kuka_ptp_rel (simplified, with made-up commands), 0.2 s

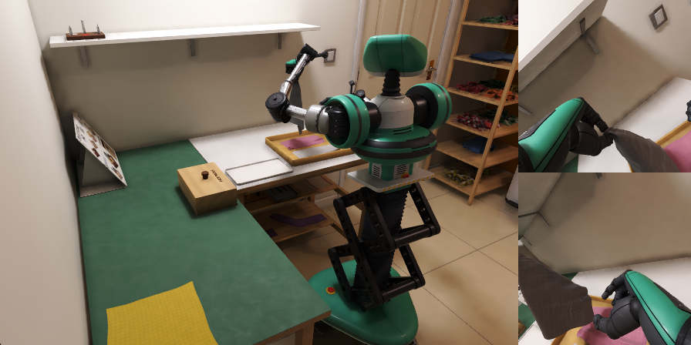R joints 50 25 -18 70 90 -63 15, 642 -114 192, -15 90 -40, 99 17 1, 17, tips 15 24 124, 15 70 125, 7 44 74, -10 40 66, -22 39 60. L joints 92 25 -54 90 42 -88 45, 633 71 376, 28 -1 -96, -96 7 -28, 0, tips 14 -38 125, 17 -50 125, 6 -45 63, -11 -43 56, -22 -42 51. Torso joints 245. Base. Camera -952 1008 815, 80 -37 -47, -42 -91 0

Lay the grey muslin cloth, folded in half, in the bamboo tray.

R: PTP_REL {A1 -0.79, A2 -0.76, A3 1.19, A4 -1.92, A5 2.09, A6 -0.38, A7 -1.82}
R: GRIP(17.0)
